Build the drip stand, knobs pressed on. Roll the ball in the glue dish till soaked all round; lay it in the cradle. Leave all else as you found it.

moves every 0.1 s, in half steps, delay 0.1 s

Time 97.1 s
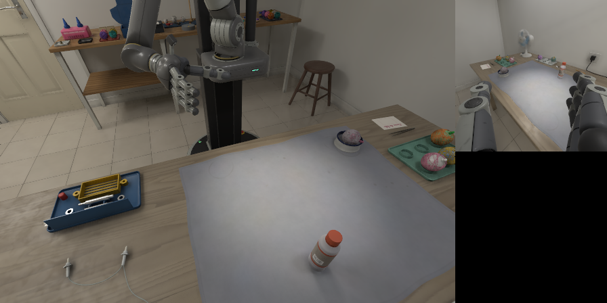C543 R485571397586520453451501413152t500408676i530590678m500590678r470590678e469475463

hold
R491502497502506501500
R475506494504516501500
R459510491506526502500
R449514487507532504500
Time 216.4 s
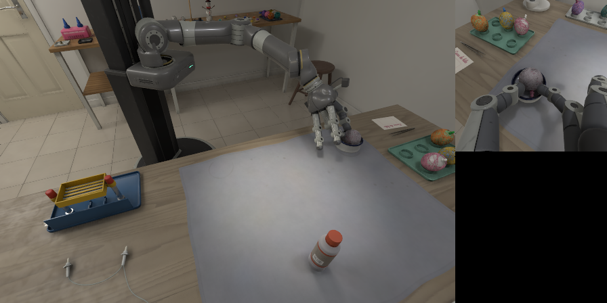C543 R599616398556564448432500427024t500475676i530618663m500522678r470622659e514565521

R482480523i500505496
R468460540i500505496e484478547
R475466530i500504496e486488537
R491490510i500503497
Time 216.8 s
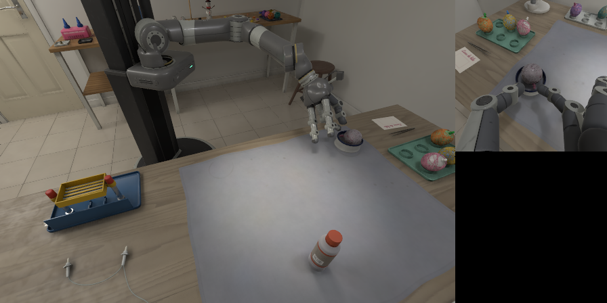C543 R594610404557564448432500426024t500475676i530623659m500522678r470622659e511563528

hold
hold
hold
R522492478
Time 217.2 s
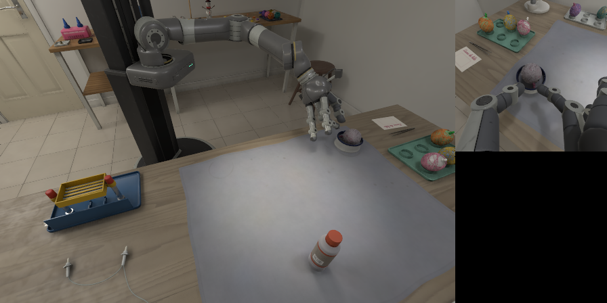C543 R594611403556564448432500426024t500475676i530624657m500522678r470622659e511563528

R544486458
R548496451
R541506459e516510446
R525512477
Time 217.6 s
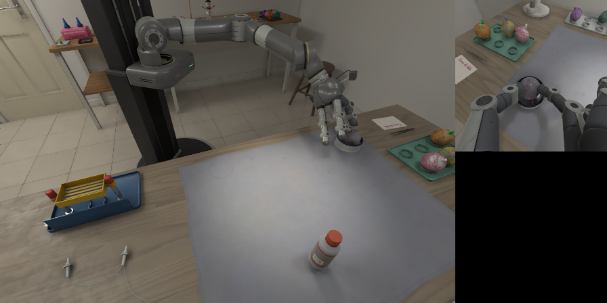C543 R604610394556565448432500427024t500475676i530624657m500522678r470622659e516562515

R509514492500502500500
R503508503500514500500
R501504503500526500500
R505500504498532499500
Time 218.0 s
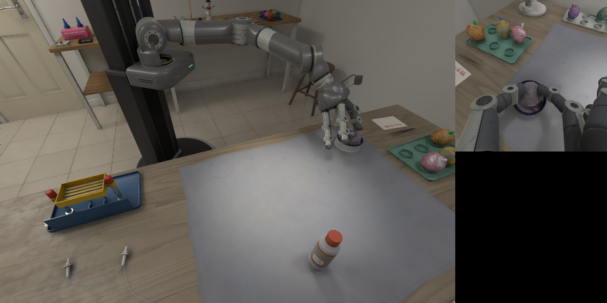C543 R605612393550565443425500434024t500475676i530625657m500522678r470622659e516564515

R503498503498534499500
R503500503500534500500
R504498501500532500500
R501486503500520500500
